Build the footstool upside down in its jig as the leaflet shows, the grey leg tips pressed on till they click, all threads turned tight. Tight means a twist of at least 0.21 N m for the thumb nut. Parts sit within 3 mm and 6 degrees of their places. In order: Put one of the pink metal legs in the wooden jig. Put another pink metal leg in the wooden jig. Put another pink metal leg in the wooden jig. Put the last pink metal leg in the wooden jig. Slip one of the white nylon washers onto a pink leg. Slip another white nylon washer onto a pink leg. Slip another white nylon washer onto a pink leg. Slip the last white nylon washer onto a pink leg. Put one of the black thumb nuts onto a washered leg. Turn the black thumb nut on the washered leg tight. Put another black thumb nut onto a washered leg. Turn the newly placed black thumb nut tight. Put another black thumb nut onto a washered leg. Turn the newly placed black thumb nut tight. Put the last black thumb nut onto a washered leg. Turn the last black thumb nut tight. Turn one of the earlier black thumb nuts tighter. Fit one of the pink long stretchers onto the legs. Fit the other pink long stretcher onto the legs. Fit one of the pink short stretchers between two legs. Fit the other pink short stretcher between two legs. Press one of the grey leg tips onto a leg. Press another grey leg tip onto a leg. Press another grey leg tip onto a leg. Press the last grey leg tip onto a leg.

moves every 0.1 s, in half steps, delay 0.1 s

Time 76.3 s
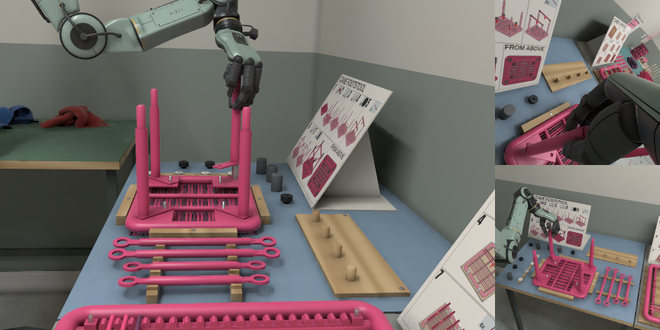C515 R493539533484598490553500415012t520538649i531569650m509570650r487551568e404505535

hold
R500506498t501519494
R500510498
R500514500500500498500
R500514500
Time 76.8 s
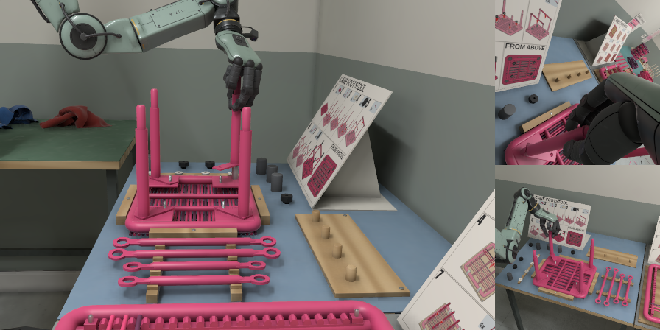C515 R493540533484598490553500415012t520538649i531569650m509570650r487551568e404505535

R498516500
R500518500
R500518500
R500518500
R500520500
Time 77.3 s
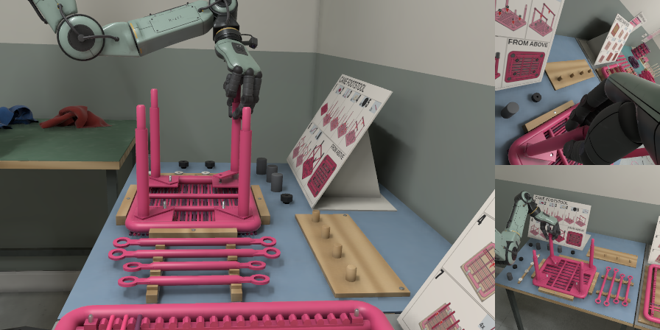C515 R493545533484598490553500415012t519538649i531569650m509570650r487551568e403506535

R500520500
hold
R498502500
hold
hold
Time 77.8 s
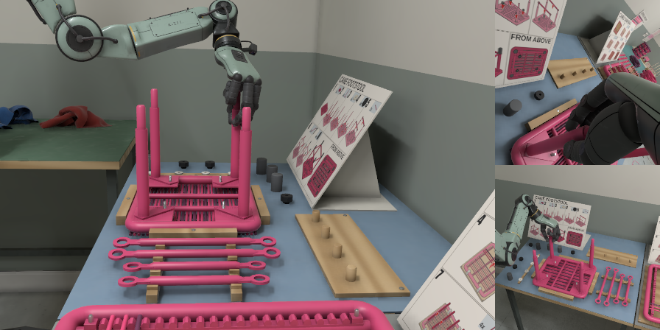C515 R493549533484598490552500415012t519538649i531569650m509570650r487551568e402506535

R500502498t502514496i498492497m499493497
Rt500505499i499497499m500498499
Rt500499500i500501500m500501500
hold
Rt500499500i500501500m500501500
Ri500501500m500501500
Rt500498500i500503500m500503500
Rt500494499i500509499m500509499r500499503
Rt500491499i500512499m500511499r500498507
Rt500494500i500509500m500509500r500497508
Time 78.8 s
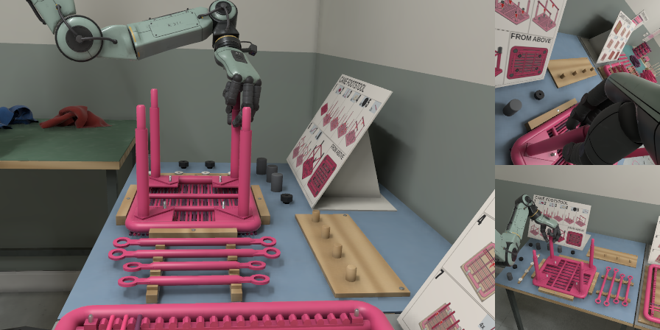C515 R493549533484598490553500415021t519534649i531574650m508574650r487551568e402506535

Rt500498500r500498508
Rt500501500m500501500r500499505
Rr500500503
Rt500501500r500500502
hold
hold
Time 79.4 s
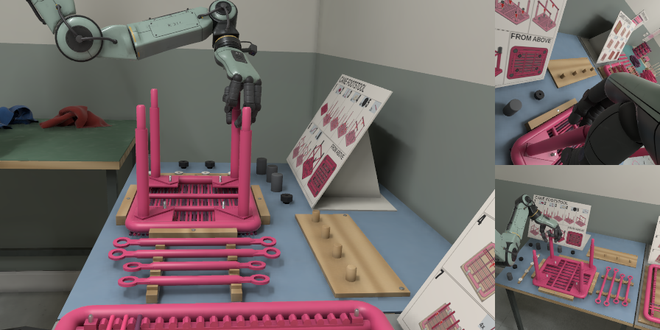C515 R493549533484598490553500415035t519529649i531583650m508583649r487548579e402506535

R500482500
R500462500
R500446500
R500442500t500501500i500497500m500499500
R502454502502500500500t500504500i500496500m500496500
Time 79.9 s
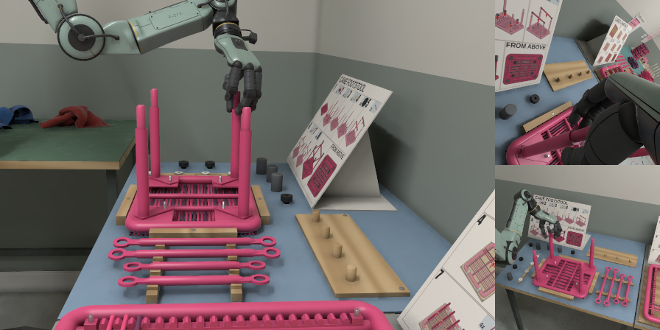C515 R493540533485598490553500415034t519529649i531583650m508583649r487548580e403506535

R507472505502498498500t501504499i499497499m500499500r500500499
R520482512501492494500t500501500i500498500r500501500
R529484525505488491500m500501500r500501500
R520490548507492491500t500505499i500497499m500497499r500500499
R506498568507500491500t500500501i500499500m500499500r500499500
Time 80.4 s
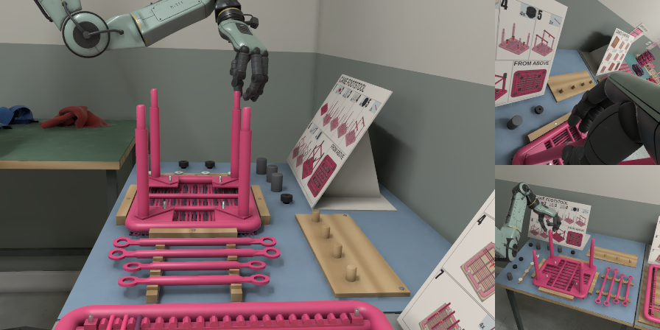C515 R498533537490599493557500418029t519532648i531579650m508581649r487549580e406504536

R492518580505508491500t500501500i500499500
R480536583505514493500t500505499i500497500m500498500r500500499
R474560570505516495500t500501500i500501500m500499501r500500501
R474578552503518496500t500499500
R476590533504520498500r500500501
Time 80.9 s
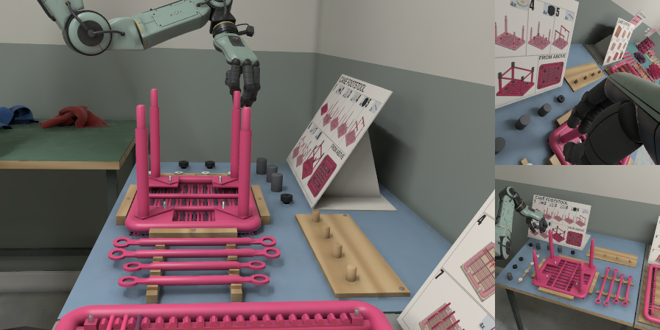C515 R494543558496600498549500413022t520536648i531577650m508579650r487548579e404503544

R478592519504520498500
R481596510502520498500
R482598504502518498500
R488590498501516496500
R493580491501514496500
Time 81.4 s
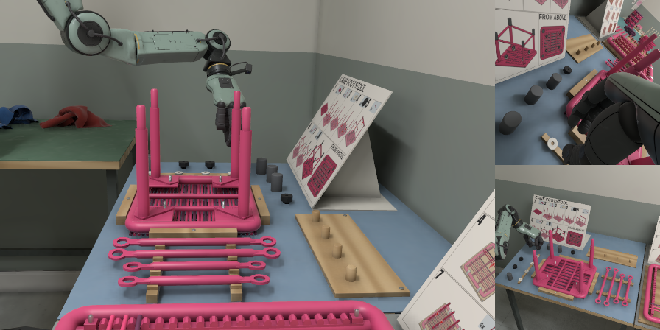C515 R489570562498600499532500405026t519533648i531579650m509579650r487548580e402503546

R498558486502508498500
R502536486502504498500
R503516490
hold
R500500500500500500500
